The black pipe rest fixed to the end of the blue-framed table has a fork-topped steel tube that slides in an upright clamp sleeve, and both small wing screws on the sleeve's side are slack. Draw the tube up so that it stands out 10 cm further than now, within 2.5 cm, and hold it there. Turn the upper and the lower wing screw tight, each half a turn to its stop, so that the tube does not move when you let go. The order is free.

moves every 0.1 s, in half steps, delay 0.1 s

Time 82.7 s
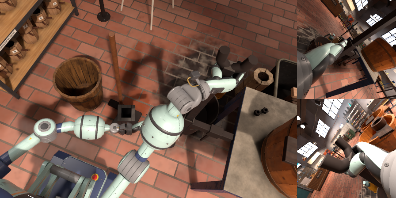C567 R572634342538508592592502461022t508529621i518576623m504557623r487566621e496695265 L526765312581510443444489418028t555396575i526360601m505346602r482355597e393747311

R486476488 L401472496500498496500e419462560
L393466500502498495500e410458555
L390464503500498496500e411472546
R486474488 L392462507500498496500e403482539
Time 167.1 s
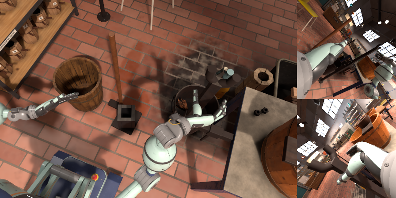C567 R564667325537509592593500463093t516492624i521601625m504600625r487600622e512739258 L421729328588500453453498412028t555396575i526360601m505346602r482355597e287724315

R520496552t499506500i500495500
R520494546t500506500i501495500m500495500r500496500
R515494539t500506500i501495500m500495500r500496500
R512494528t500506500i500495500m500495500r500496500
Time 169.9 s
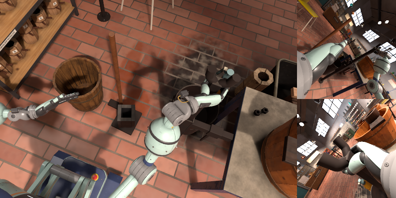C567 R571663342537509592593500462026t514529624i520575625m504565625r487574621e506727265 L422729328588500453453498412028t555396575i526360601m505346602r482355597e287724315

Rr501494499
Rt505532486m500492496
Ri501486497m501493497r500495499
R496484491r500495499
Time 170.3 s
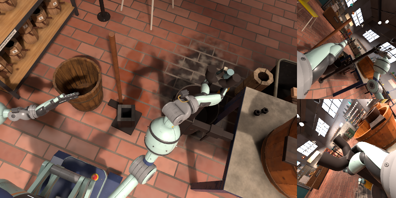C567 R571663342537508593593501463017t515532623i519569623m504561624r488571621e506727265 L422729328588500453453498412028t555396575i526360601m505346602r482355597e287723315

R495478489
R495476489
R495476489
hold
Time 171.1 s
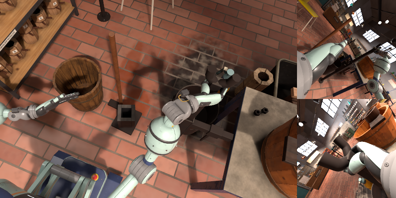C567 R571662343537508593593502463016t513533622i519568623m505560623r488570621e506727265 L422729328588500453453498412028t555396575i526360601m505346602r482355597e287723315

hold
hold
hold
R495470489
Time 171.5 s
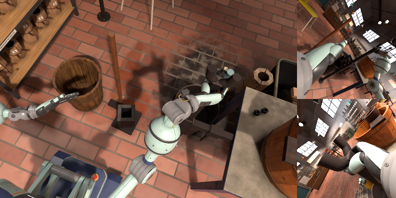C567 R571662343537508592593502463016t513533622i519568623m505560623r488570621e506726265 L422729328588500453453498412028t555396575i526360601m505346602r482355597e287723315

R495464489
R495458489e497462499
R495448487
R495444487
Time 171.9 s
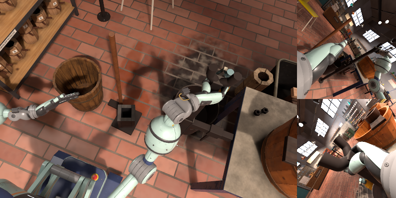C567 R571659343537508592593502462016t513533622i519568623m505560623r488570621e506724265 L422729328588500453453498412028t555396575i526360601m505346602r482355597e287723315

R495442487
R495444489
R495442489
R495440489
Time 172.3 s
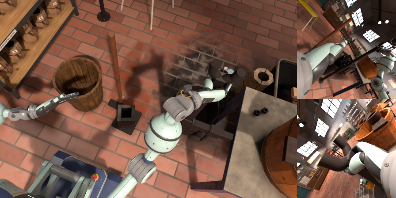C567 R571653342537508592593502462016t512533622i519568623m505560623r488570621e505718265 L422729328588500453453498412028t555396575i526360601m505346602r482355597e287723315

R493440490
R493440490
R493442490
R493442488
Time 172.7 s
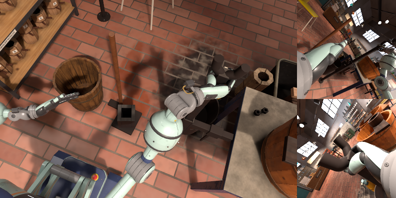C567 R571646342538508592592502462016t512533622i519568623m505560623r488570621e503710265 L422729328588500453453498412028t555396575i526360601m505346602r482355597e287723315

R493444488
R493446488497498497500
R493448488
R493452488
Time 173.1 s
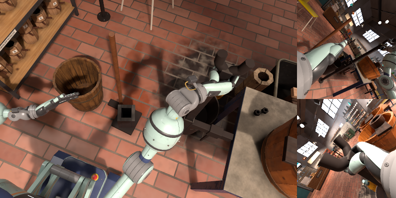C567 R571640342537507592593503462016t512533622i519568623m505560623r488570621e501703265 L422729328588500453453498412028t555396575i526360601m505346602r482355597e287723315

R491456489
R490460487
R490462487
R490466487
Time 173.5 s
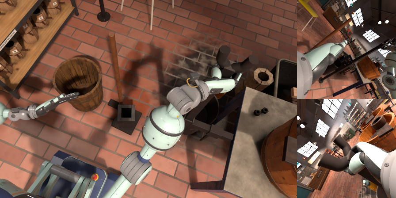C567 R571635342538507592593503462016t512533622i519568623m505560623r488570621e498696263 L422729328588500453453498412028t555396575i526360601m505346602r482355597e287723315

R490470487
hold
hold
hold
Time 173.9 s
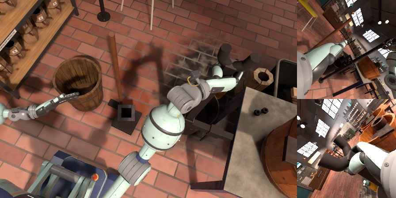C567 R571633342538507592593502462016t512533622i519568623m505560623r488570621e497693263 L422729328588500453453498412028t555396575i526360601m505346602r482355597e287723315

R490484487
R490488487
hold
hold
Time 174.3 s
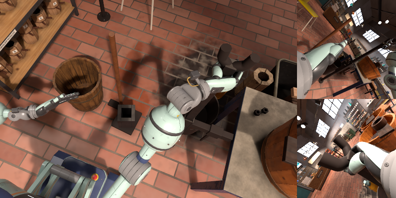C567 R571634342537507592593502462016t513533622i519568623m505560623r488570621e498694263 L422729328588500453453498412028t555396575i526360601m505346602r482355597e287723315

hold
R491488489
R493490488
R493490488
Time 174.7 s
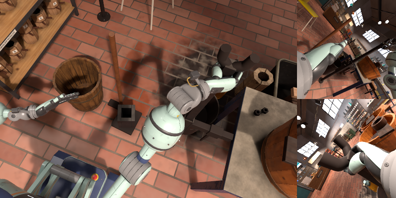C567 R571634342537507592593502462016t513533622i519568623m505560623r488570621e498694263 L422729328588500453453498412028t555396575i526360601m505346602r482355597e287723315

hold
hold
R493490488
R493492488
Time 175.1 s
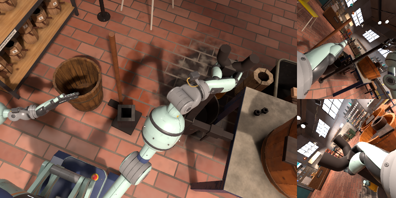C567 R571635342537507592593502462016t513533622i519568623m505560623r488570621e498695263 L422729328588500453453498412028t555396575i526360601m505346602r482355597e287723315

R493492488
hold
hold
hold
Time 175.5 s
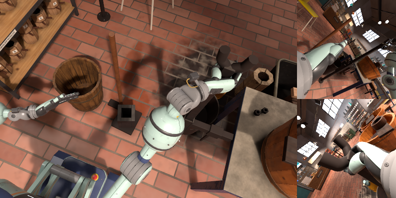C567 R571636342537507592593502462016t513533622i519568623m505560623r488570621e499697264 L422729328588500453453498412028t555396575i526360601m505346602r482355597e287723315

R493492488
R493500488
R493510488
R493516488
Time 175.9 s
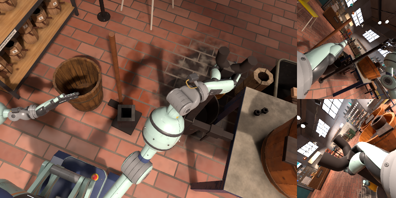C567 R571638342537507593593502463016t513533622i519568623m505560623r488570621e499699264 L422729328588500453453498412028t555396575i526360601m505346602r482355597e287723315

R495522487
R495528489
R495530489
R495530489
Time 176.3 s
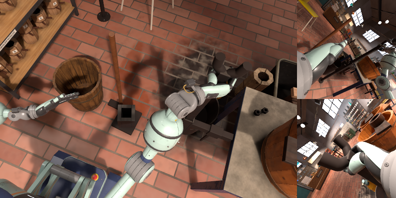C567 R571646342537507593593502463016t513533622i519568623m505560623r488570621e502708265 L422729328588500453453498412028t555396575i526360601m505346602r482355597e287723315

R495528487e512532497
R495526487
R495522487
R495518487
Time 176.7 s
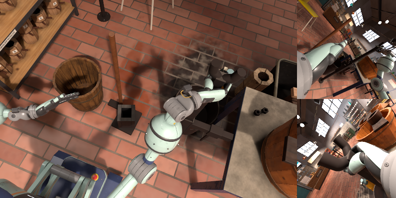C567 R571655343537507593593502463016t513533622i519568623m505560623r488570621e505718265 L422729328588500453453498412028t555396575i526360601m505346602r482355597e287723315

R495510487497502497500
R495504487
R495498487
R495496487
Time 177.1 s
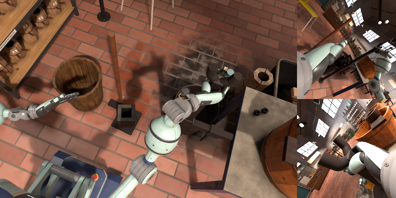C567 R571660343537507592593502462016t513533622i519568623m505560623r488570621e506724265 L422729328588500453453498412028t555396575i526360601m505346602r482355597e287723315

R495492487
R495492487
R495490487
R495488487
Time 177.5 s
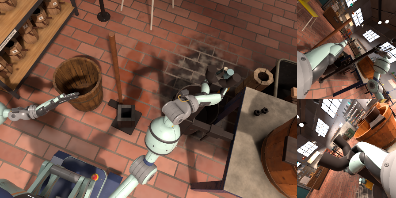C567 R571663343537507593593502463016t513533622i519568623m505560623r488570621e506727264 L422729328588500453453498412028t555396575i526360601m505346602r482355597e287723315

hold
hold
R495496487t502516495i501493499m500497499r500498500
R495502487t499500500i500499500m500499500r500499500
